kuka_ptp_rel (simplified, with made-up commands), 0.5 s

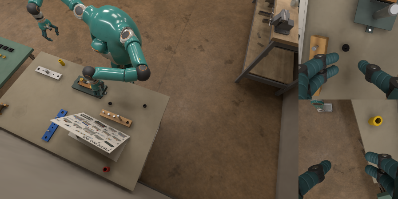R joints 68 116 -43 131 116 -87 39, 294 -372 1068, 1 0 -100, 100 0 1, 53, tips 0 -36 145, 12 34 146, -12 34 146. L joints 86 81 -59 116 -80 94 -99, 415 272 1029, 3 1 -100, -91 -41 -3, 30, tips 0 24 145, 12 -23 146, -12 -23 147. Torso joints 472. Base. Camera 579 846 1983, -31 -26 -92, -61 79 -2

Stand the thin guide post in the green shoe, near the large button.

R: PTP_REL {A1 -0.06, A2 -0.13, A3 -0.04, A4 0.00, A5 -0.09, A6 -0.02, A7 0.08}
R: GRIP(53.2)
L: PTP_REL {A1 -2.46, A2 7.64, A3 -0.72, A4 -15.08, A5 1.10, A6 0.71, A7 -22.45}
